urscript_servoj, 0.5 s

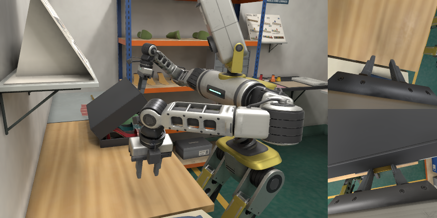R joints 126 109 -90 128 -83 113 26, 257 -440 211, 21 -2 -98, -11 -99 0, 50. L joints 102 50 -102 97 -69 76 -52, 460 184 123, -3 -29 -96, -99 11 0, 41. Torso joints 341. Base. Camera 710 824 531, -40 -87 -30, -91 41 2
servoj([2.1976, 1.8951, -1.5649, 2.2262, -1.4453, 1.9758, 0.4610]) # right
rq_move(139) # right
servoj([1.7872, 0.8738, -1.7750, 1.6957, -1.2059, 1.3277, -0.9092]) # left
rq_move(161) # left
set_torso([0.341])
set_base([0.000, 0.000, 0.0000])

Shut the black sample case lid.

servoj([1.8162, 2.0908, -1.5711, 2.3545, -1.5316, 1.7362, 0.3762]) # right
rq_move(163) # right
servoj([1.7924, 0.8731, -1.7727, 1.6939, -1.2022, 1.3339, -0.9088]) # left
set_torso([0.338])
set_base([0.000, 0.000, 0.0001])
